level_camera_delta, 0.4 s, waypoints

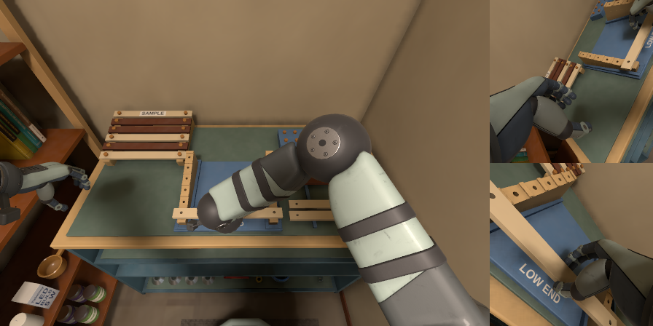R -50 593 324, 1 100 5, -1 -5 100, 30, tips 13 16 104, 20 59 105, 5 59 105, -8 36 47. L -378 414 264, 1 100 1, -34 1 -94, 45, tips 13 -11 104, 18 -68 105, 3 -68 106, -11 -68 102. Base. Head 0 49. Camera 671, 0 75 66, 100 0 0

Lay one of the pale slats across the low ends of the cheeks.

R500498500500500500503t500500500i500502500m500503500r500499503 L500500500500500500501t500500500i500500500m500500500r500500500 E500499
